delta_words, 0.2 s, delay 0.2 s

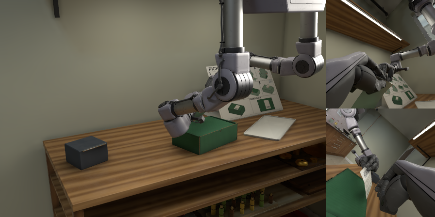R 204 354 1412, -52 80 -29, -63 -59 -51, 0, tips 21 44 80, 20 47 124, 5 44 74, -11 40 66, -27 37 59. L 177 351 1312, 68 31 66, 6 87 -48, 0, tips 15 -41 124, 21 -54 125, 5 -52 125, -12 -43 56, -28 -40 51. Base. Camera 525, -1 27 96, 100 3 0

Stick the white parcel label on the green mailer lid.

R left 9 down 9 near 9t501500500i500500500m500500500r500499501l500500500 L right 4 down 11 near 1 tipaway 4 cw 4 tipleft 4 open 1t500493498i500503499m500504498r500500500l500500500 B500500500
